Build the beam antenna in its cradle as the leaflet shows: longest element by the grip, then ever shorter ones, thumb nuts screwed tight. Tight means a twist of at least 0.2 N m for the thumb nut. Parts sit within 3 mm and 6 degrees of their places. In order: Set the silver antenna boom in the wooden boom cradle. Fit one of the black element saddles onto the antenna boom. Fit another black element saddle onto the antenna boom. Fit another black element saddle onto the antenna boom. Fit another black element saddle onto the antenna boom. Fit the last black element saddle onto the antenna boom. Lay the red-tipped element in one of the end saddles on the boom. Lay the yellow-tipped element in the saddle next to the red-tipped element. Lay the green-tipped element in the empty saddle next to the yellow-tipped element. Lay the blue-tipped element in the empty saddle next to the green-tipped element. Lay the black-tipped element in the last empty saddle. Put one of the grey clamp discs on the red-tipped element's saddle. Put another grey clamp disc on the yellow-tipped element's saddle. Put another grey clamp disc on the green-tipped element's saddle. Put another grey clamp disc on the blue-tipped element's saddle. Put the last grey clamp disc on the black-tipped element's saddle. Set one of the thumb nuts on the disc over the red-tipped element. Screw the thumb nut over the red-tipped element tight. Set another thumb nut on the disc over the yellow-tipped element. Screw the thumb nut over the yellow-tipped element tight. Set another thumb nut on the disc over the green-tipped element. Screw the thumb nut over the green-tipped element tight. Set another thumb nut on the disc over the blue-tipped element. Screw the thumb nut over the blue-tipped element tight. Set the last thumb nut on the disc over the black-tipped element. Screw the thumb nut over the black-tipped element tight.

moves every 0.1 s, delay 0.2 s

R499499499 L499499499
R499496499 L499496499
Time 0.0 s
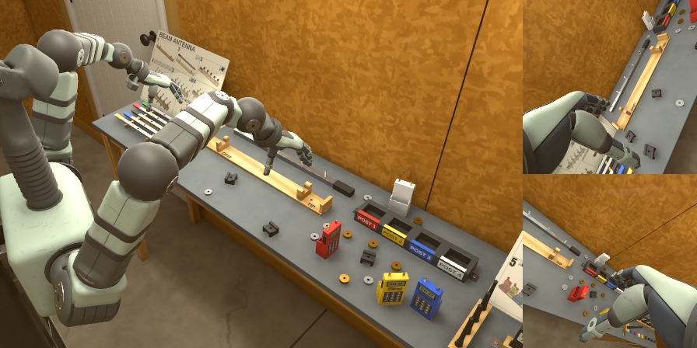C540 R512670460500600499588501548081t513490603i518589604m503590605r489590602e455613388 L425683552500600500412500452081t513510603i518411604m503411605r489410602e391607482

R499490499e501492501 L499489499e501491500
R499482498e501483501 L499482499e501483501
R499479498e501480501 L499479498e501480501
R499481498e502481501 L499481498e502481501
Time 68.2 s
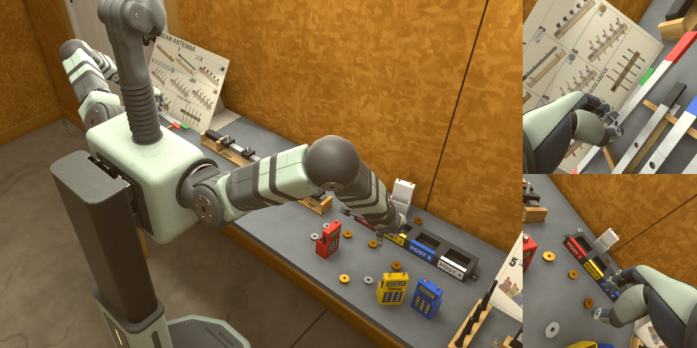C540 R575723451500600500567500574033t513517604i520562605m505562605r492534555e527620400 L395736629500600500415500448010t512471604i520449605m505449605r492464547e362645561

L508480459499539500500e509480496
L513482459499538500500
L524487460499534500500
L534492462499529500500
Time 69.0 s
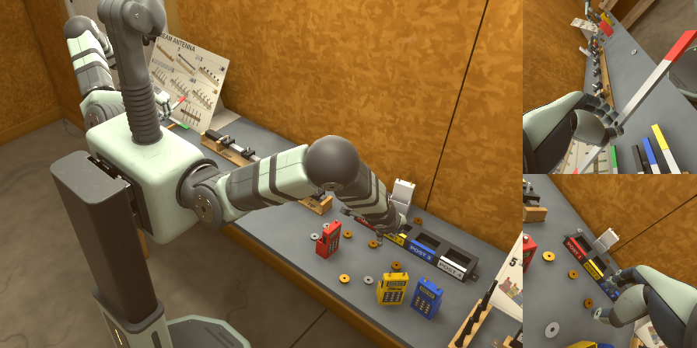C540 R575723451500600500567500574033t513517604i520562605m505562605r492534555e528620400 L416724594499600501413499549010t512471604i520449604m505449605r492464547e379628560

L545501474499517499500
L547502481500513499500
L549503491500508500500
L551504499500504500500
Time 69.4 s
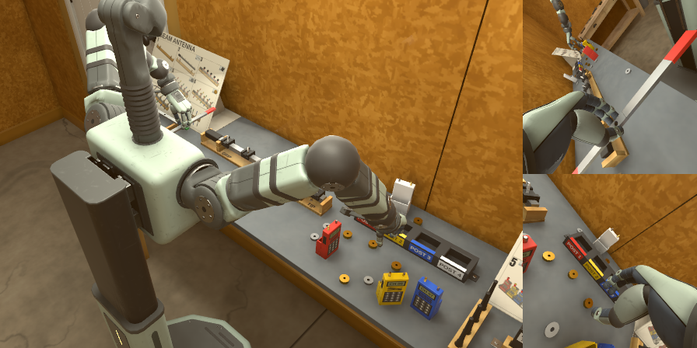C540 R575723450499600500567500574033t513517604i520562605m505562605r492534555e527620400 L436725583499600500428499570010t512471604i520449604m505449605r492464547e394626562

L551505503
L549505504
L539504503
L528503502
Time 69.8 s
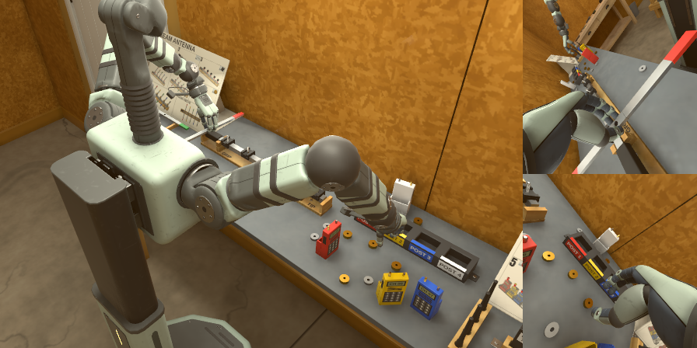C540 R575723451499600500567500574033t513517604i520562605m505562605r492534555e527620400 L459727583499600500431499572010t512471604i520449604m505449605r492464547e407632566

R498499499 L514501501
L503499500
hold
hold
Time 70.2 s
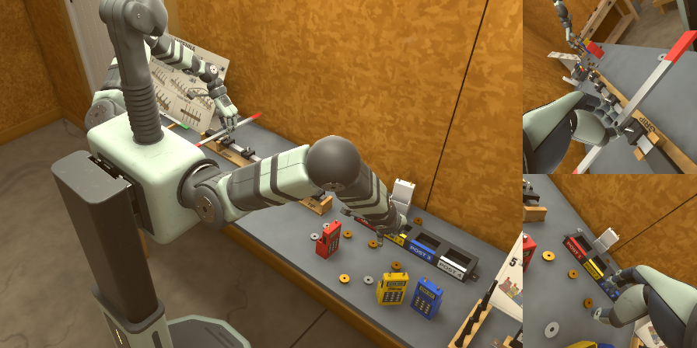C540 R575723450499600500567500574033t513517604i520562605m505562605r492534555e527620400 L467728584499600500431499572010t512471604i520449604m505449605r492464547e412635567

hold
hold
L498500500m500508496
L498500501
hold
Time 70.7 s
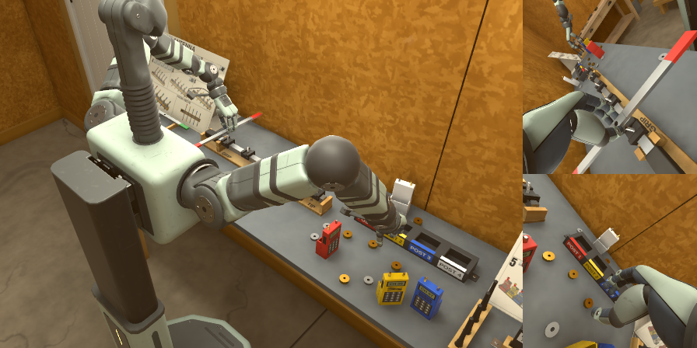C540 R575723450499600500567500574033t513517604i520562605m505562605r492534555e527620400 L467728584499600500431499572010t512471604i520449604m505449604r492464547e412635567

Lt501487496i499506499
hold
Li499506498
L498501499501500500500t501487496m500507497
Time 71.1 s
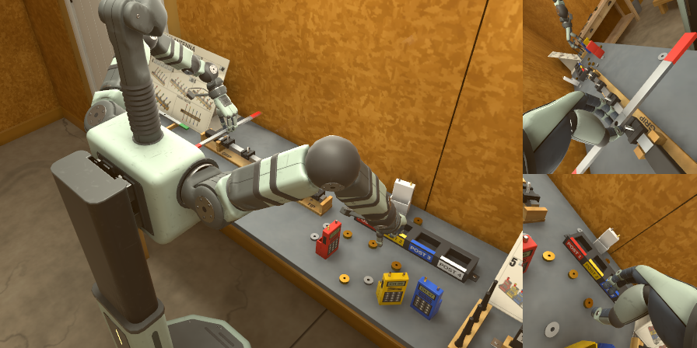C540 R575723450499600500567500574033t513517604i520562605m505562605r492534555e527620400 L467728584499600500431500572010t513471604i520449605m505450604r492464547e412636567

L498503499503500500500t500489496i499504498m500506497
L499505499t500489497
L499507499501500501500m500506498
L499508500
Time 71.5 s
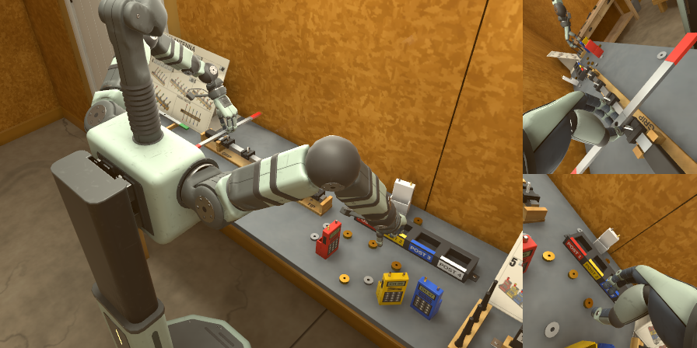C540 R575723450499600500567500574033t513517604i520562605m505562605r492534555e527620400 L467730584499600503431498572010t513471604i519449604m505450604r492464547e413635567

L499507500
L499506499
L499507499t501490496i500503499
L498509500t500491497m499505497
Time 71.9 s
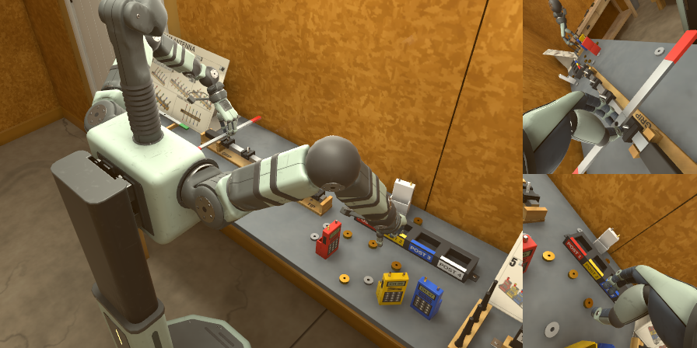C540 R575723451499600500567500574033t513517604i520562605m505562605r492534555e527620400 L467733584499600503431497572010t512471605i519449604m506450604r492464547e414637567

L498508500t500492498i500503500
L498506500t500491497
Lt501488496i499505499m500507497
Li499504499m500506498
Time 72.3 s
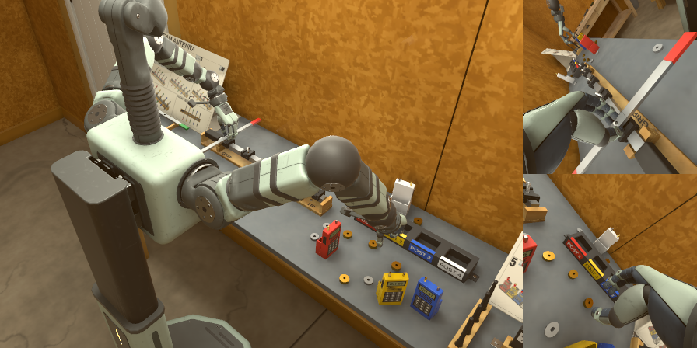C540 R575723450499600500567500574033t513517604i520562605m505562605r492534555e527620400 L467737584499600503431497572010t512472605i520449605m505449604r492464547e415640568

Lt501490497
hold
Lt500495499i500502500m500503499
L499500500t500499500i501500500m500500499
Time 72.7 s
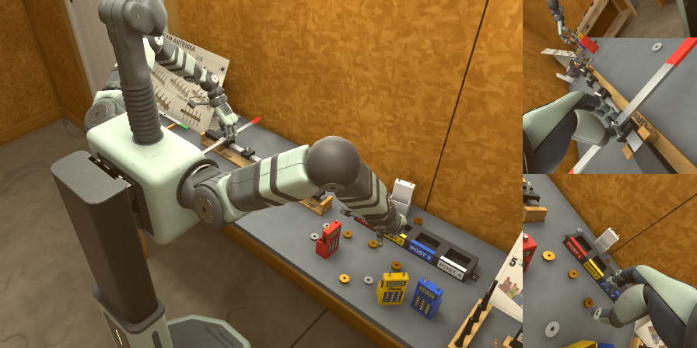C540 R575723450499600500567500574033t513517604i520562605m505562605r492534555e527620400 L467737584499600503431497572010t513471604i519449605m505449604r492464547e415640568

Lt500501500i500499500m500499500
hold
Lt500501500i499498500m500499500
Li500498500m500499500
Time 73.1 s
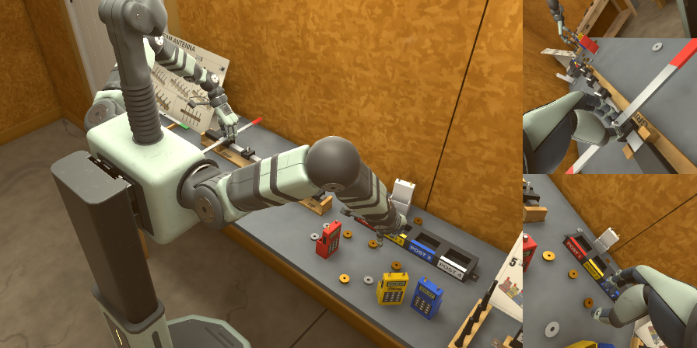C540 R575723450499600500567500574033t513517604i520562605m505562605r492534555e527620400 L467737584499600503431497572012t512473605i520448605m505448604r492464547e415640568

Lt500503500i500495500m500497500
L499499499
L498492499i500495501
L498482500500499500500m500501500e491490498
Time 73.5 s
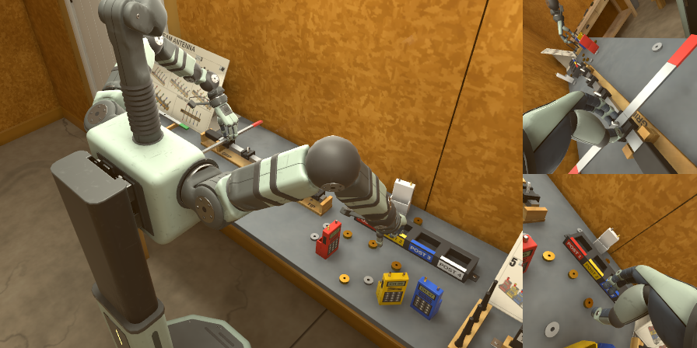C540 R575723450499600500567500574033t513517604i520562605m505562605r492534555e527620400 L467737584498600503431497572018t512475605i519445605m505445604r492464547e415640568

L489478504500494500500t500502500i500501500m500501500r500501504e482486498
L474482509500487499500m500500501r500502505
L460488514500481499500m500499501r500502506
L453491517499477500500r500501505
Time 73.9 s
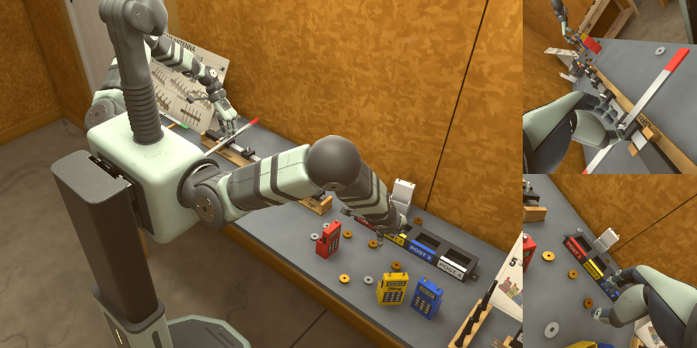C540 R575723450499600500567500574033t513517604i520562605m505562605r492534555e528620400 L462729587499600503424497565020t512477605i519443605m505445605r492465550e407633567

L450493519499474500500m500499500
L450496519500474500500
L450497518500474500500t501500500r500500501
L450499518500474500500
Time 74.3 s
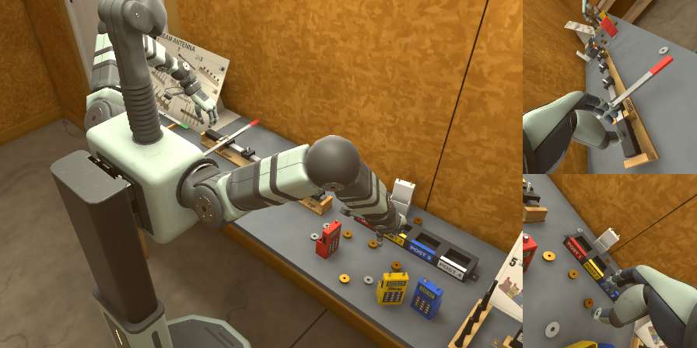C540 R575723451499600500567500574033t513517604i520562605m505562605r492534555e528620400 L443726594498600502407498536021t512477605i519444605m505444605r492466555e387629564

L450500518500475500500
L450500518499474500500
L450501519500474499500e478500489
L450502519500474500500e490498493
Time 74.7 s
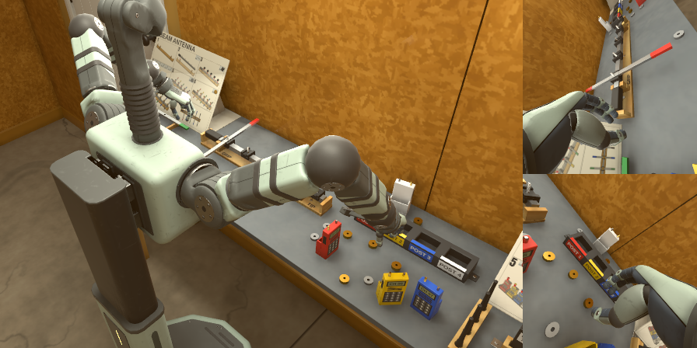C540 R575723450499600500567500574033t513517604i520562605m505562605r492534555e528620400 L418726603499600500400499492021t513478605i519444605m505444605r492466555e371629558

L451505518500475500500e498499498
L452510518501475500500e501505504
L453516517500476500500e501511508
L455520516500477500500e500517510
